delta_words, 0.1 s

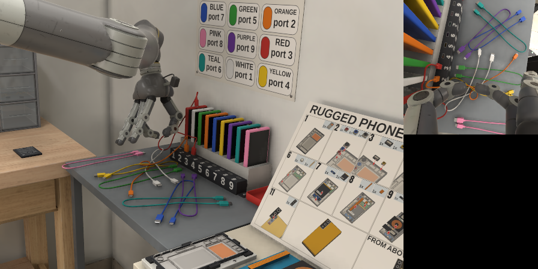R -98 375 1217, 20 94 -29, -72 -5 -69, 15, tips 0 -20 158, 30 116 164, 0 18 160, -30 117 164. Base. Camera 473, 1 29 96, 100 -4 0

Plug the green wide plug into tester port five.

R left 7 down 4 near 13 tipaway 5 cw 12 tipleft 5 close 1t500500500i500504496m500500500r500504496 B500500500
